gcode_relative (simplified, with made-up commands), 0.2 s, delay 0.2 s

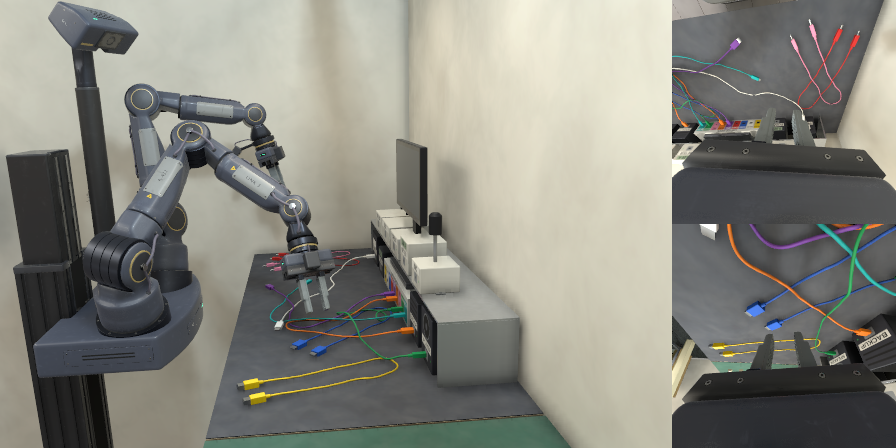R 478 -221 83, 17 -50 -85, 95 32 0, 29. L 398 311 274, 30 -7 -95, 20 98 0, 24. Base. Camera 447 -1372 521, 7 97 -22, 100 -8 -4

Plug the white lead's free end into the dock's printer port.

T1 G91 G1 X-26.4 Y30.5 Z-1.4 A0.4 B0.0 C-10.4 S28.9
